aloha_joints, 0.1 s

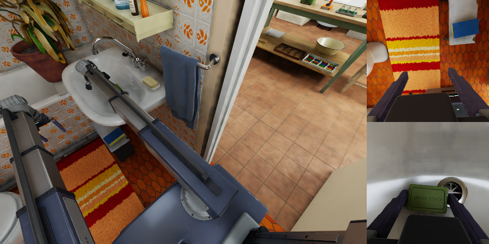R joints -2 188 221 -27 -87 94, 876 -244 724, 7 -45 -89, -100 0 -7, 80. L joints 0 155 188 0 -90 0, 793 170 698, 0 0 -100, 0 -100 0, 80. Torso joints 448. Camera 16 -50 1390, 44 -40 -80, -68 -74 0
[0.000, 0.155, 0.188, 0.000, -1.572, 0.000, 1.00, -0.040, 0.188, 0.221, -0.465, -1.520, 1.637, 1.00, 0.448]

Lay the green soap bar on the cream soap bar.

[0.000, 0.155, 0.188, 0.000, -1.572, 0.000, 1.00, -0.040, 0.188, 0.221, -0.466, -1.521, 1.637, 0.50, 0.448]
